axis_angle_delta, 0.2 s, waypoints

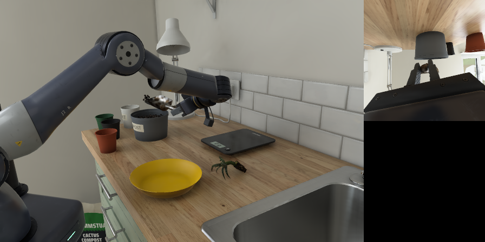R 277 601 121, -77 45 -44, -40 -89 -21, 22. Camera 588 -352 377, -28 92 -28, 96 28 -5

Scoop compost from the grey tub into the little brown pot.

position: -2.0 0.6 -2.5; rotation: 0.32 0.95 0.00 16.7; gripper: 0.0
